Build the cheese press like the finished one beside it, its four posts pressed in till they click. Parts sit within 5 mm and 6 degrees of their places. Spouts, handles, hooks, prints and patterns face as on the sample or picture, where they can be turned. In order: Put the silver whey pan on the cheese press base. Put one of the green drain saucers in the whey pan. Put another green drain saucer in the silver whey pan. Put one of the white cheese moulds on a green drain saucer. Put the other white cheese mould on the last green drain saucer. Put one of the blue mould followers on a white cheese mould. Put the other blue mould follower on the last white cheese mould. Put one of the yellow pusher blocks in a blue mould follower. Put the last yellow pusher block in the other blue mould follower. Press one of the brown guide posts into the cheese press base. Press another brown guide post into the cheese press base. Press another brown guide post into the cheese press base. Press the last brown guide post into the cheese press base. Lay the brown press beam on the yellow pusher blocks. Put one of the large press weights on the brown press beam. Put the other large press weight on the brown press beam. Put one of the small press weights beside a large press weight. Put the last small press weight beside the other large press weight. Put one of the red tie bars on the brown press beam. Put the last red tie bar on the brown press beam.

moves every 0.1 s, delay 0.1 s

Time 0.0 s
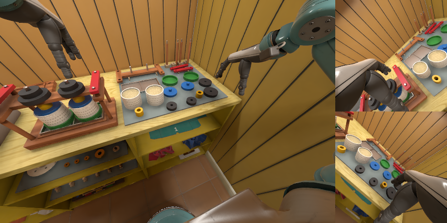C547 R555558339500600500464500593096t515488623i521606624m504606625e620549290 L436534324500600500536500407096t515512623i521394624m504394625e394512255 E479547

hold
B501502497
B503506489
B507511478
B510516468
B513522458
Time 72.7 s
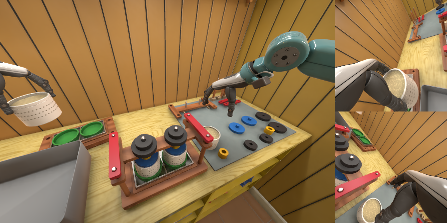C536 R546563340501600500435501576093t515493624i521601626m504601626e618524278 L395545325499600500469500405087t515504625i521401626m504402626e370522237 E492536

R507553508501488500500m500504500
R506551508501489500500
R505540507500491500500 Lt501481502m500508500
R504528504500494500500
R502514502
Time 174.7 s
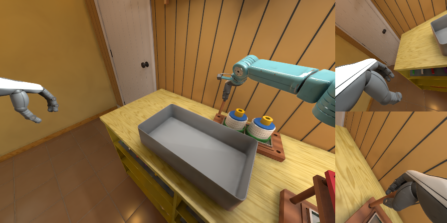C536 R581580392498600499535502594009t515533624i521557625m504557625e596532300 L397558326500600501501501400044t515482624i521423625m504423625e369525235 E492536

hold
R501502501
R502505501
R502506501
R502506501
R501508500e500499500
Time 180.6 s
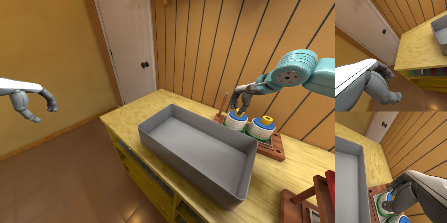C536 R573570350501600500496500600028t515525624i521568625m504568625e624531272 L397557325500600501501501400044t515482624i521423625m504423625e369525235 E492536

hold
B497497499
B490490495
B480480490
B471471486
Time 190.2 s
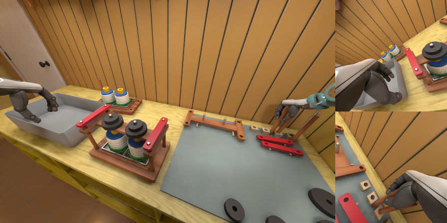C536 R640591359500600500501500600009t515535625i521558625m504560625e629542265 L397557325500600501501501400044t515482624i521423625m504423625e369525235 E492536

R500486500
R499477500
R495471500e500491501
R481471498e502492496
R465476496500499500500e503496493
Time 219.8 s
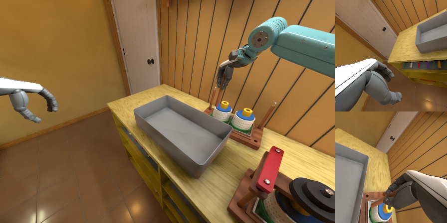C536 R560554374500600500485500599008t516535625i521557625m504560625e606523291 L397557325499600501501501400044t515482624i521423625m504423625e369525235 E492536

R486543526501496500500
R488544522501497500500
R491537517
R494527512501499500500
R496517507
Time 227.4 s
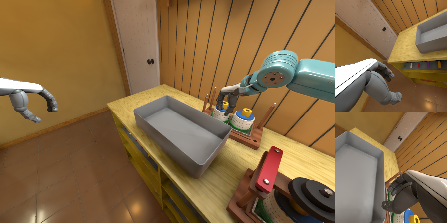C536 R558570348500600500480500598028t516525624i521568625m504568625e620531278 L397558325500600500501500400044t515482624i521423625m504423625e369525235 E492536

B465473457
B460469452
B462471454
B469477462
B481485476
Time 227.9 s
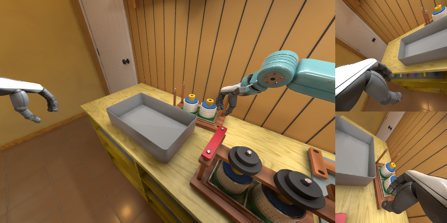C536 R558570348500600500480499598028t516525624i521568625m504568625e619532278 L397557325499600500501500400044t515482624i521423625m504423625e368525236 E492536

B492493489
B493491488
B484481474
B473470459
B467463450
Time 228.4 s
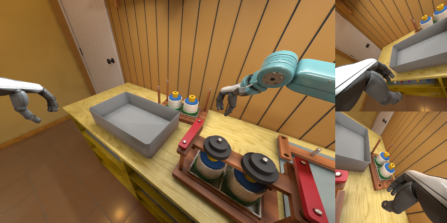C536 R559570348501600500480500598028t516525624i521568625m504568625e621531277 L397558325500600500501500400044t515482624i521423625m504423625e371525235 E492536

B467462450
B472468458
B481479472
B492491487
B495491489
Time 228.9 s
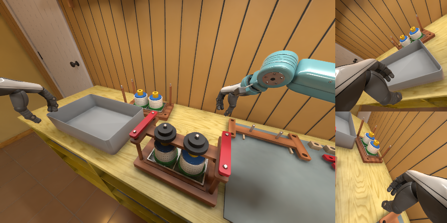C536 R558570348499600501480499598028t516525624i521568625m504568625e619532279 L396557325499600501501501400044t515482624i521423625m504423625e368525236 E492536

B490481478
B482467464
B477457454
B476455452
B478461458
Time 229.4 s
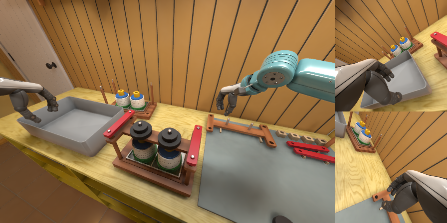C536 R558570348500600500480500598028t516525624i521568625m504568625e620532278 L397557326500600501501501400044t515482624i521423625m504423625e369525236 E492536

B484472469
B492486484
hold
hold
hold
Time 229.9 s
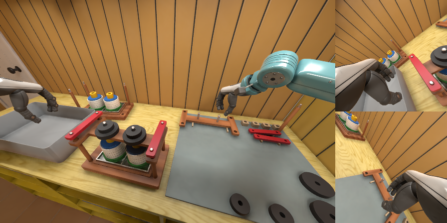C536 R558570348499600501479499598028t516525624i521568625m504568625e619532278 L397557325499600500501500400044t515482624i521423625m504423625e369525236 E492536

hold
hold
hold
hold
hold
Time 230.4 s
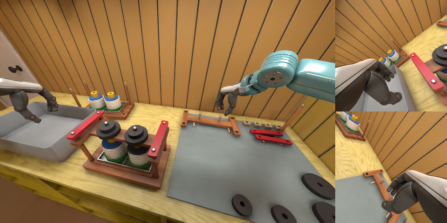C536 R558570348500600500480500598028t516525624i521568625m504568625e620532278 L397558325500600501501501400044t515482624i521423625m504423625e369525235 E492536

R511499501500503500500t499498500i500502500m500502500
R524498503500507500500
R538497506500510500500
R547496507500513500500t500499500
R551496507500514500500
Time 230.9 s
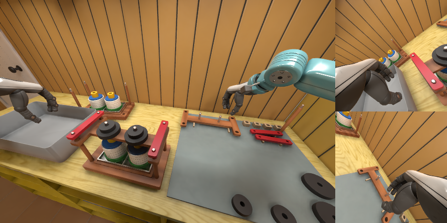C536 R567569350500600500488500599031t515524624i521570625m504570625e622533275 L397557325500600501501501400044t515482624i521423625m504423625e369525235 E492536

R552496507500514500500
R553496507500515500500
R553496507500515499500
R552495508500515499500e503500492
R552495508500514500500e502499494
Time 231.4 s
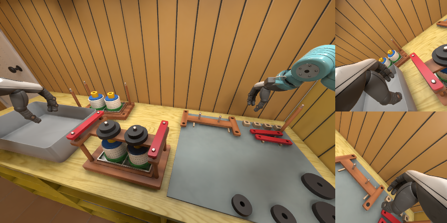C536 R595567353500600500515500599031t515524624i521570625m504570625e627536267 L397557325500600501501501400044t515482624i521423625m504423625e369525235 E492536

R553495507500514500500e501500496
R553497507500515499500e500500499
R552496508500515499500e498498502
R552495507500514499500e497496505
R552496507500514500500
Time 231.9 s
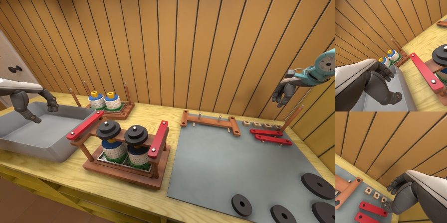C536 R623565358499600500541500591031t515524624i521570625m504570625e628536266 L397558325500600501501501400044t515482624i521423625m504423625e369525235 E492536

R551496508500515500500
R551496508500515499500
R548495507501513499500
R538496506501510499500
R526498504500508499500
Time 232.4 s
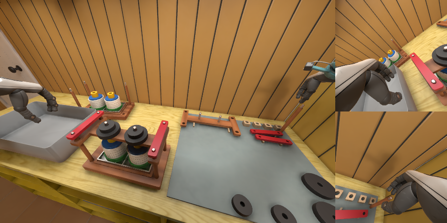C536 R651562361499600500563501578031t515524624i521570625m504570625e624533273 L397557325500600501501501400044t515482624i521423625m504423625e369525235 E492536

R513499503
hold
hold
hold
hold
R500511500
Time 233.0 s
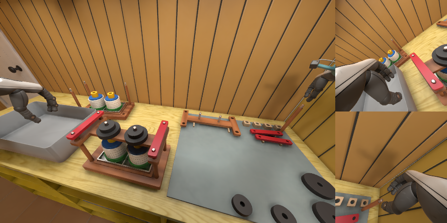C536 R658562362500600500568500573031t515524624i521570625m504570625e621532277 L397557325500600501501501400044t515482624i521423625m504423625e369525235 E492536

R500522500
R501530500
R500532501
R500534501
R500534501e503508494
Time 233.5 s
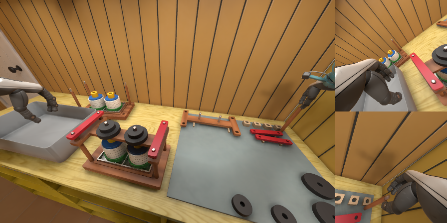C536 R658573362500600500568500573031t515524624i521570625m504570625e623536275 L397557325500600501501501400044t515482624i521423625m504423625e369525235 E492536

R501531500
R501527500501500500500t500503500i500498500m500497500
R500522500t500505500i500496500m500495500
R500516500t500505500i500496500m500495500
R500508500t500505500i500496500m500495500
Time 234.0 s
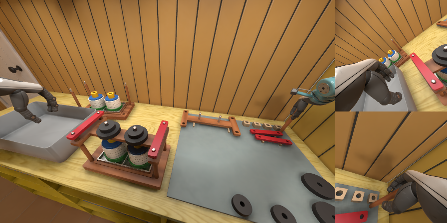C536 R658589363500600500568500573027t515526624i521568625m504567625e624541273 L397558325500600501501501400044t515482624i521423625m504423625e369525235 E492536

Rt500504500i500496500m500495500
R500500500t500504500i500496500m500495500
Rt500504500i500496500m500494500
Rt500504500i500496500m500494500
Rt500504500i500495500m500494500
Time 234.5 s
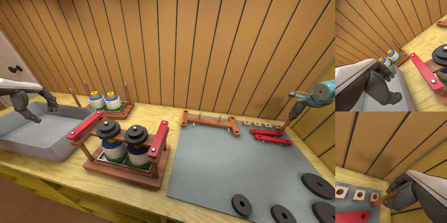C536 R658591363500600501568500573013t515533624i521562625m504559626e624541273 L397558325500600501501501400044t515482624i521423625m504423625e369525235 E492536

Rt500499500i500495500m500500499
Ri500495500
Rt500505499i500499500m500497499
Rt500510497i500499498m500495499
Rt500508498i500500499
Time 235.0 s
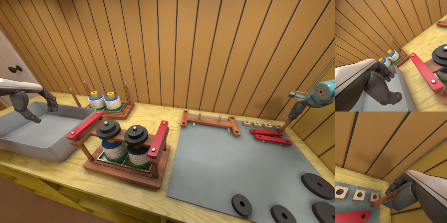C536 R658591363500600501568500573010t515532625i521557626m504557625e624541273 L397558325500600501501501400044t515482624i521423625m504423625e369525235 E492536

Ri500498499
hold
hold
R500494500i499497499
R500486500
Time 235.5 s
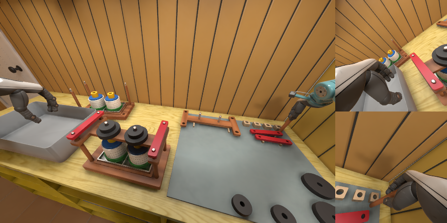C536 R658591363500600501568500573008t516534624i522558625m503556626e624541273 L397558325500600501501501400044t515482624i521423625m504423625e369525235 E492536

R499476500
R495470500500499499500
R479472497500495499500
R463479495500490500500t500507498
R453487493500488500500i500496499
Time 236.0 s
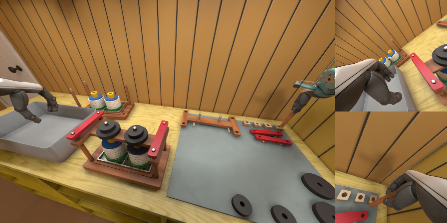C536 R652578362501600501564499576008t516534624i521558625m503556626e625538272 L397558325500600500501500400044t515482624i521423625m504423625e369525235 E492536

R449494493499487500500m501495498
R447496493499486501500
R446497493499486501500e504498493
R447497493500486501500e503498495
R447496493500486501500e501498499
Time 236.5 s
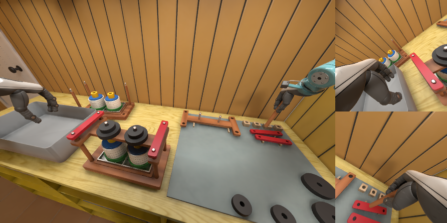C536 R625575358501600501544499590008t516534624i521557625m504556626e628539265 L397558326500600501501501400044t515482624i521423625m504423625e369525236 E492536

R447497493499486500500e499498502
R447496494499486500500e497497505
R447496493500486501500e496497508
R447497493500486501500e496496509
R447497493500486501500e494494512
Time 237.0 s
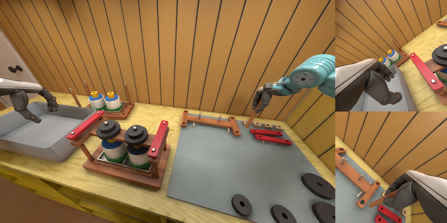C536 R597573354501600501520499598008t516534624i521557625m504556626e627538267 L397558325500600500501500400044t515482624i521423625m504423625e369525235 E492536

R447496493499486500500e492492514
R448496493499486500500e490492517
R448496493500487501500e489493517
R448496493500487501500e486491518
R448496494500486500500
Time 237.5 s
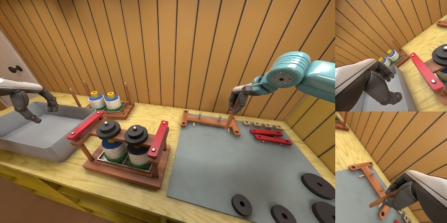C536 R569571351500600501495499600008t516534624i521557625m504556626e623534274 L397558325500600500501500400044t515482624i521423625m504423625e369525235 E492536

R449496493500486500500
R452497494500487501500
R462497495500490501500
R474498496500493500500
R487499498
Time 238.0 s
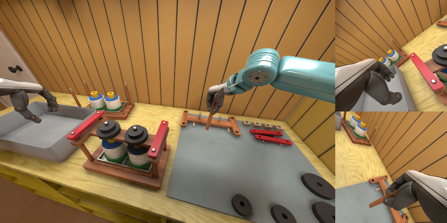C536 R545569347500600501473499596008t516534624i521557625m504556626e614530285 L397558325500600500501500400044t515482624i521423625m504423625e369525235 E492536

hold
R500500500
hold
B500501500
B502506500
B506515500
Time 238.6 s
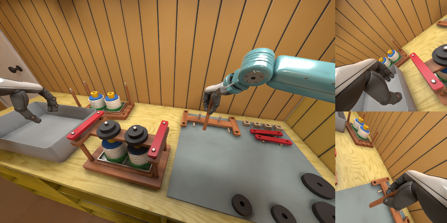C536 R542569347500600501471499596008t516534624i521557625m504556626e612530286 L397558326499600501501501400044t515482624i521423625m504423625e369525235 E492536

B510526500
B513536500
B516544501
B519551501
B521556500
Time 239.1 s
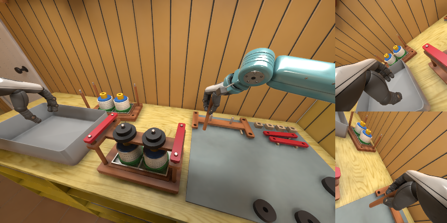C536 R543569347500600501471499596008t516534624i521557625m504556626e615530286 L397557326499600501501501400044t515482624i521423625m504423625e372525235 E492536

B522560500
B522561500
B522560500
B521557500
B520553501
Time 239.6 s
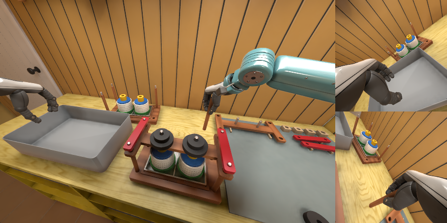C536 R543569347501600501471500596008t516534624i521557625m504556626e616530286 L397558326500600501501501400044t515482624i521423625m504423625e372525235 E492536

B518547501
B514539500
B511530500
B507520500
B503509500
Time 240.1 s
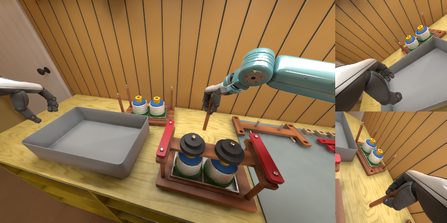C536 R543569347501600501471500596008t516534624i521557625m504556626e614530286 L397558326500600501501501400044t515482624i521423625m504423625e370525235 E492536

hold
hold
hold
hold
hold
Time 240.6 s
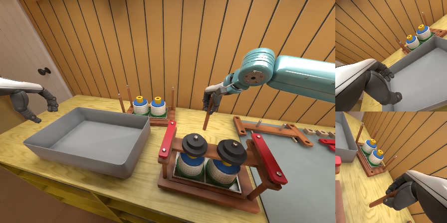C536 R543569347501600501471500596008t516534624i521557625m504556626e613529286 L397558325500600501501501400044t515482624i521423625m504423625e369525235 E492536

hold
R493502507500499500500
R483505515500498500500
R474508523501497500500
R468509528501496500500
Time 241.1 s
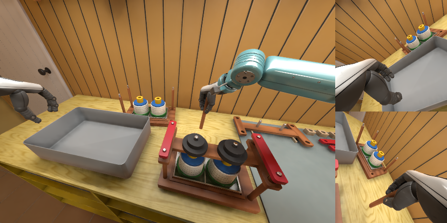C536 R538570351501600501469500595008t516534624i521557625m504556626e610529289 L397558326500600501501501400044t515482624i521423625m504423625e369525235 E492536

R465510531501495499500
R463510533502495499500
R463510533502495500500e459502523
R463510533502496500500e459502519
R465510532502496500500
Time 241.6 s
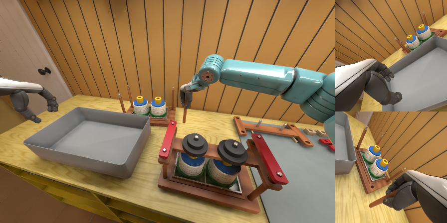C536 R519576368502600502461499592008t516534624i521557625m504556626e591531302 L397558325499600501501501400044t515482624i521423625m504423625e369525235 E492536

R468509529502496500500
R475507522502497500500
R483504516501497500500
R489502511501498500500
R492502508
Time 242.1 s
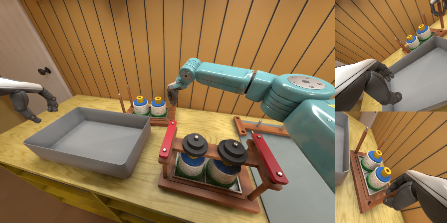C536 R506579380502600504456497590008t516534624i521557625m504556626e572534309 L397558325499600501501501400044t515482624i521423625m504423625e369525236 E492536

R495502504
hold
hold
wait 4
R500499500
R501499500
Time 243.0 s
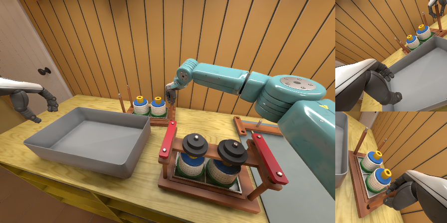C536 R504580382502600505455497589008t516534624i521557625m504556626e568535309 L397558325500600501501501400044t515482624i521423625m504423625e369525235 E492536

hold
hold
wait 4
R500503500
R499507501
R500510501
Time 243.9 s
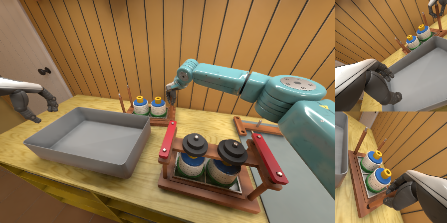C536 R504581382502600505455497589008t516534624i521557625m504556626e569535309 L397558325500600501501501400044t515482624i521423625m504423625e369525235 E492536

R500512500
R500512500
R500513500
R500512500
R500511500
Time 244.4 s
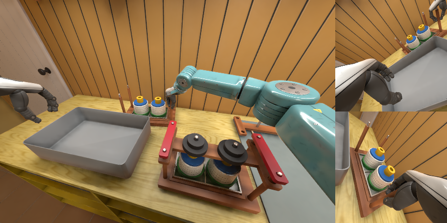C536 R504587382502600505455497589008t516534624i521557625m504556626e569538310 L397558325500600501501501400044t515482624i521423625m504423625e369525235 E492536

R500507500
hold
hold
hold
R500506499
R501513499e501503500
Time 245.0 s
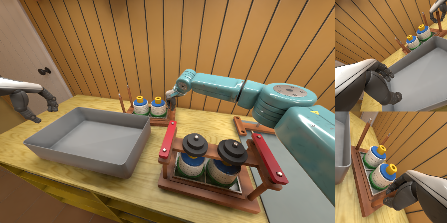C536 R504589382502600505455497589008t516534624i521557625m504556626e569540310 L397558325500600501501501400044t515482624i521423625m504423625e369525235 E492536

R501515500e500502500
R501518500e500506500
R500519500
R501522500
R502524500
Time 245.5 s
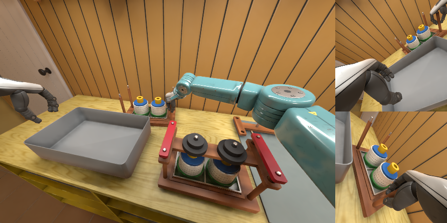C536 R504593383501600506455495589007t516533625i521557625m504554625e569541311 L397558326500600501501501400044t515482624i521423625m504423625e369525236 E492536

R500526498
R500527498
hold
hold
R500519498
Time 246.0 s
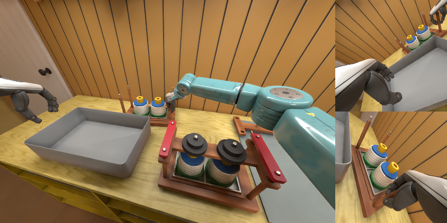C536 R504593383500600505456495590008t516532625i521556625m504553624e568542311 L397558326500600501501501400044t515482624i521423625m504423625e369525236 E492536

R500512498
R500505499
R499499499
R499496499
R499493500
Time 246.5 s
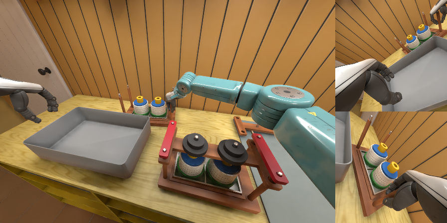C536 R504592382501600503456498590008t516533625i521557625m504554625e569541310 L397558325500600500501500400044t515482624i521423625m504423625e369525235 E492536

hold
hold
hold
R500496500
Rt500507498m500498499
